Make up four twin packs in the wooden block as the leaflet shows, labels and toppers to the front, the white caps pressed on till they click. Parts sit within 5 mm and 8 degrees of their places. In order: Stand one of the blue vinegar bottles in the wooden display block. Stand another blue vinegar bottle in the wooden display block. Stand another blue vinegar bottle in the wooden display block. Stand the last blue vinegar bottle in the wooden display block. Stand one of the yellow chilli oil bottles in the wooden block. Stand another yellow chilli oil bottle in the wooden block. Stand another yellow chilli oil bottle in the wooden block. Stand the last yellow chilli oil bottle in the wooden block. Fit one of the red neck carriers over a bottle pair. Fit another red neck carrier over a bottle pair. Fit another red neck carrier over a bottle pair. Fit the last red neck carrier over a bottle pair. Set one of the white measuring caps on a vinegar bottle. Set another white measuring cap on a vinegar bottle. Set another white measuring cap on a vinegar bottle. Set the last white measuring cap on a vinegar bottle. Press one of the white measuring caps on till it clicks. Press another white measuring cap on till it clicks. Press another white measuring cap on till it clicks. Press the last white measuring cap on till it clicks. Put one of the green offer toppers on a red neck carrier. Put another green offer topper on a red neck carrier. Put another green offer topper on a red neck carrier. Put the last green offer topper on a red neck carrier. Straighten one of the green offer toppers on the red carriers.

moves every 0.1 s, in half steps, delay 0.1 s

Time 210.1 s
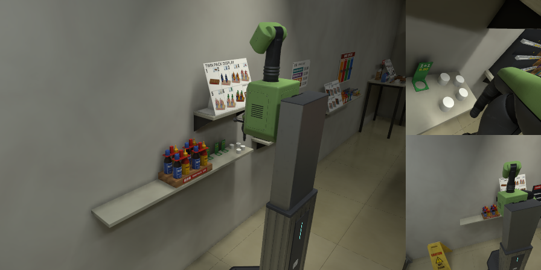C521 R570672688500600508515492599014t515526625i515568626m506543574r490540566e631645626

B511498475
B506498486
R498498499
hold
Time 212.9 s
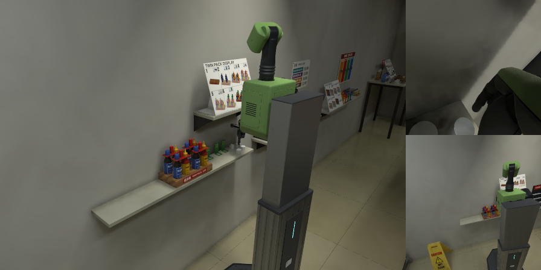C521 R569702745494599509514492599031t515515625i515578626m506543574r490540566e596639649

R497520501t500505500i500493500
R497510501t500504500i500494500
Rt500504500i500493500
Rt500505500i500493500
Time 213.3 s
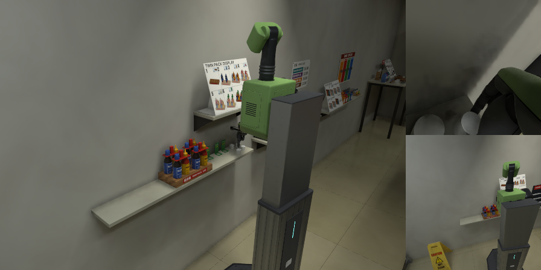C521 R568707745493599508513493599020t515522625i515570626m506543574r490540566e593638651

Rt500501499i500497499
Rt500506498i501493498m500500499r500500499
Rt501511497i502489496m500500497r500500497
Rt501515497i502487497
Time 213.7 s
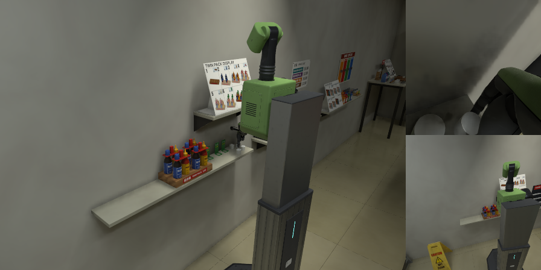C521 R568707745493599508513493599018t515522624i515567626m506543574r490540566e593638651

R500498500t501514497m500500497r500500497
R500488500m500500497r500500497
R499478497502502501500m500500497
R496470488m500500497r500500497
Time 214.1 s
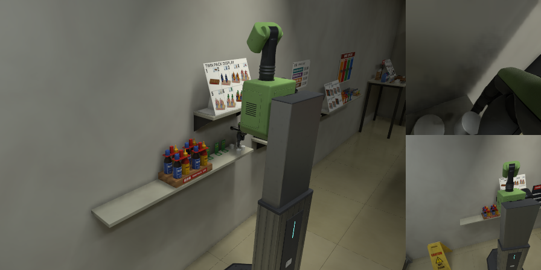C521 R568706745493599508513493599016t515524624i515567626m507543570r490540562e594638650

R492468476
R490462464503500499500i502487496m500500497r500501497
R489458455504498500500
R488458442504496501500
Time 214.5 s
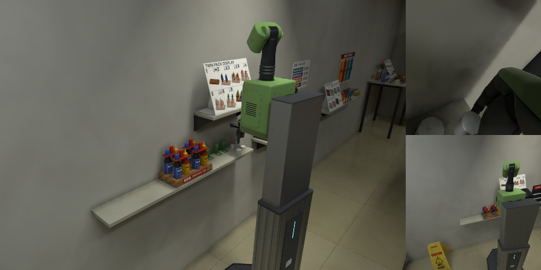C521 R567699741493599510514491599016t515524624i515567626m507543567r490540559e600642646

R488460431504496501500m500501498r500501499
R488458420502496501500
R489456412498496499500
R488456408496498499500m500501499r499501499
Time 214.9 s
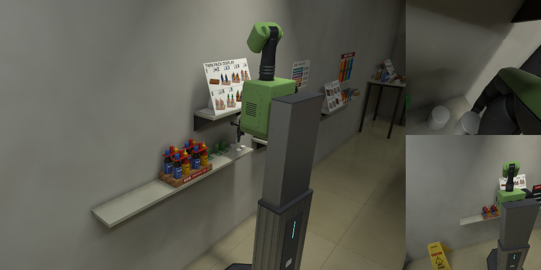C521 R565690727492599512511489599017t515524624i515567625m507544564r490542557e610647636

R491456407494498498500
R491454405494498498500
R491452405494498500500
R491452405494498500500
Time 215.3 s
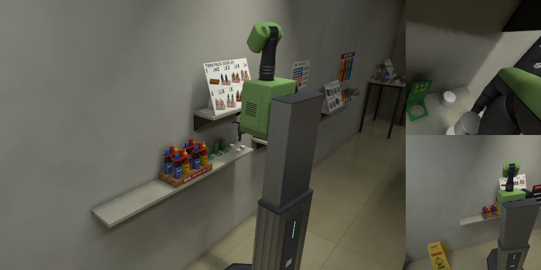C521 R564680707493599510509491599017t515524624i515567625m507545563r489543556e619649628

R491454405493496502500
R490456408495496502500
R492460415495494502500
R493466429495494502500
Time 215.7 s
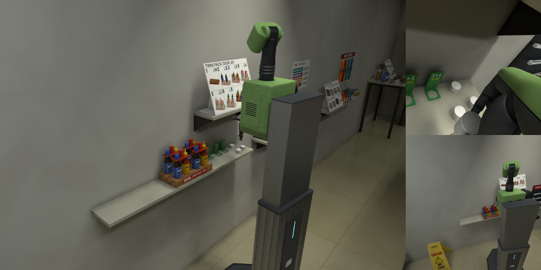C521 R563670688492599506507494600017t515524624i515567625m507545563r489543556e623651621

R495474447
R494486470497498501500
hold
hold
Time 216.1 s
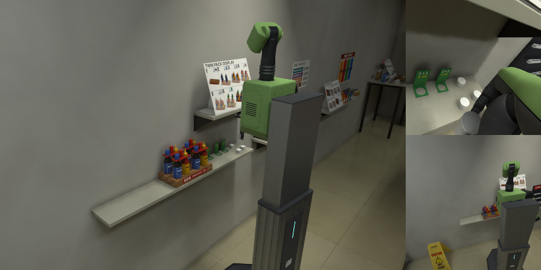C521 R562665676490599504504497600017t515524624i515567625m507545563r489543556e624652617

hold
hold
hold
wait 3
B499500503
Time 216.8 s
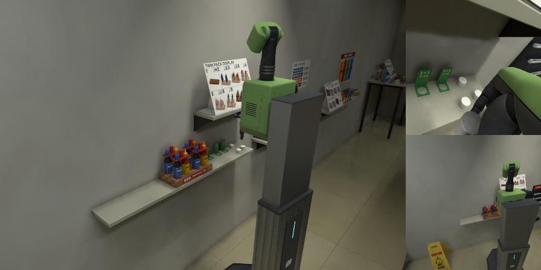C521 R562665676490599503504497600017t515524624i515567625m507545563r489543556e623653617

B496500513
B492500527
R499500497500500500500 B488500541
B485499552
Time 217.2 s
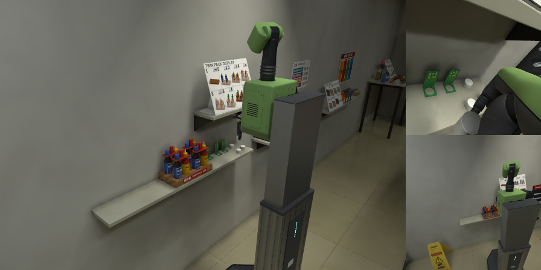C521 R557665674490599503499497600017t515524624i515567625m507545563r489543556e622653618

B482499562
R498498499 B480499568
B478499573
B478498576
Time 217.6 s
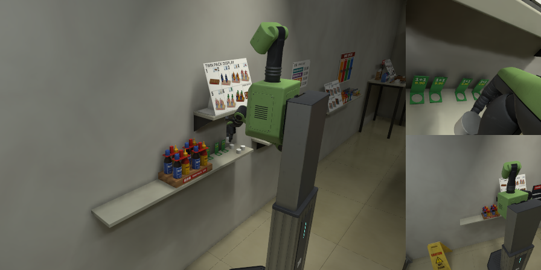C521 R540665663490599500480498598017t515524624i515567625m507545563r489543556e614653620

B478498577
B479498572
B481499565
B483499557
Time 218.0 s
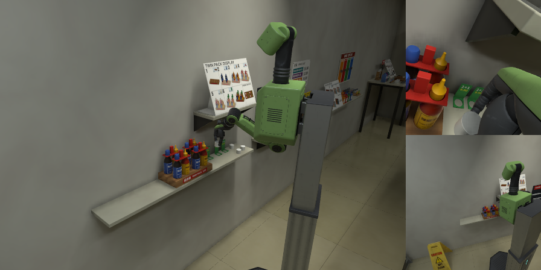C521 R523665646490599498459498591017t515524624i515567625m507545563r489543556e604653621

B486499548
B490499536
R500502500 B494499521
hold
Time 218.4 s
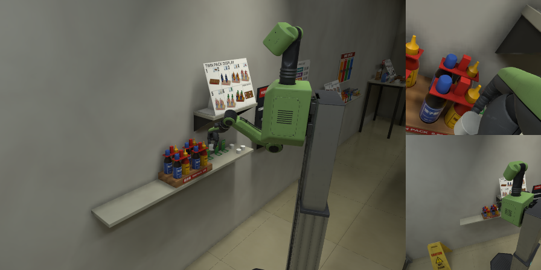C521 R515665635490599497448497586017t515524624i515567625m507545563r489543556e598653620

R501502502
hold
hold
hold
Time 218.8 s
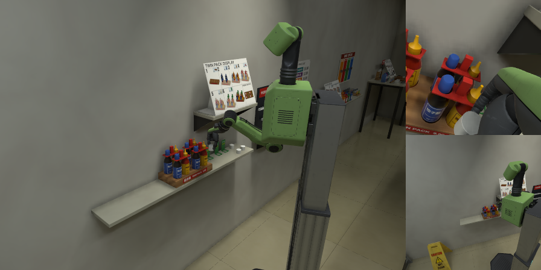C521 R515665635490599497448497585017t515524624i515567625m507545563r489543556e598653620

R488494496503492500500 B500500500
R473490492504484502500
R452484488507476503500
R436478479507472503500
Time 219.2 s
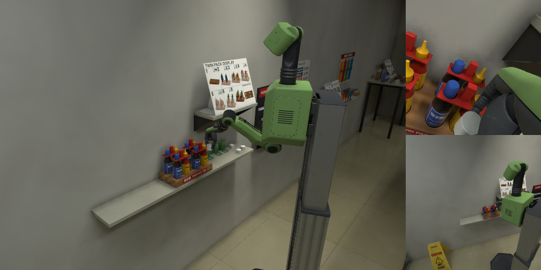C521 R511664634490599498442495581017t515524624i515567625m507545563r489543556e596653619

R422474470504468502500
R413474461501468502500
R409474459500468500500
R410474456500468500500
